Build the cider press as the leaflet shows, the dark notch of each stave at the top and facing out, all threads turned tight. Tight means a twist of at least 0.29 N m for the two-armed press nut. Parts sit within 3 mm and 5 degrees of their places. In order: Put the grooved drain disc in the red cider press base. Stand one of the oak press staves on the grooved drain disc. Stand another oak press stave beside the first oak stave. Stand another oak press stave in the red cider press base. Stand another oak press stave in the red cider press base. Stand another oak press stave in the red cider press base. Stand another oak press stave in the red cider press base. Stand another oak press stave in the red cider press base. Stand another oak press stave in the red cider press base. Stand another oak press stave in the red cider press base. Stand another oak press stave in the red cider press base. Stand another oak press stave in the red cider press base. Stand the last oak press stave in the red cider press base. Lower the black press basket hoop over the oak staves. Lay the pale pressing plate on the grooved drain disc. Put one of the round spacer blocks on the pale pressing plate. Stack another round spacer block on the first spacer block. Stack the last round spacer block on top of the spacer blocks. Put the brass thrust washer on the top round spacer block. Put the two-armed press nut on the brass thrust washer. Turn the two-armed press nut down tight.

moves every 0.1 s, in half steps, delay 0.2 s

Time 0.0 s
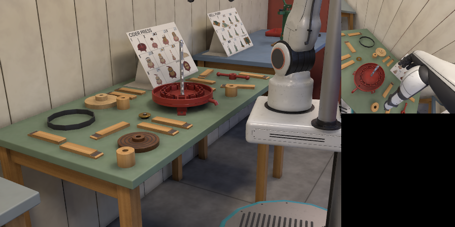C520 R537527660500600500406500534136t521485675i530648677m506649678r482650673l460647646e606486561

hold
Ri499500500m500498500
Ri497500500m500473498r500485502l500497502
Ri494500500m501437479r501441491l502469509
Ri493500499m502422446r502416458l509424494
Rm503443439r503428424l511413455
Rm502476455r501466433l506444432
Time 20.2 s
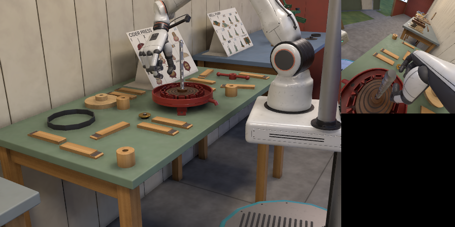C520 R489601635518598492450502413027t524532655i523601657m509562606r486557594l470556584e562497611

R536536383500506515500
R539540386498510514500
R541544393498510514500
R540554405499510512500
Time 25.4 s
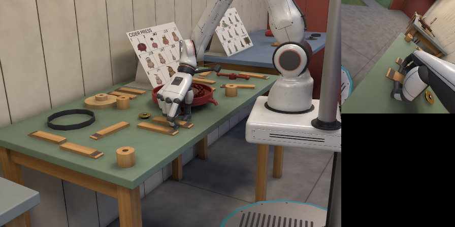C520 R501634586498600497444497417016t524540654i526592656m509563590r486559581l469559573e572488593

R499484502m500501499r500502499
R498460506
R494428521498504501500
R493408538498510501500
R493400554496514499500
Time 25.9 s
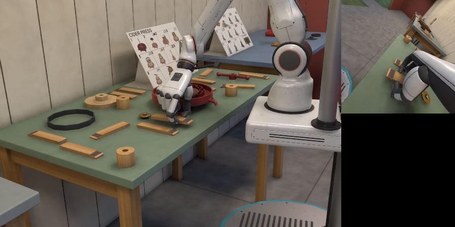C520 R501628587498600497444497417016t525541654i526592656m509564589r486561580l469559573e575487592

R494400565496514499500
R494400571498514499500
R496402572499516498500
R499406575501516498500
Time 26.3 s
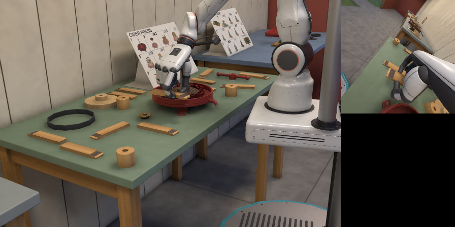C520 R500607599496600495436494423016t525541654i526592656m509564589r486561580l469559573e587484587

R499406575501516498500
R501404575502518499500
R503406576504518499500
R506408579506518500500
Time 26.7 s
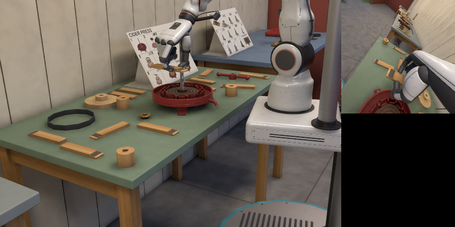C520 R499589613495600495429493430016t525541654i526592656m509564589r486561580l469559573e594483584

R510412580506518500500
R512416587506520500500
R516430590504522499500
R519454585504520499500
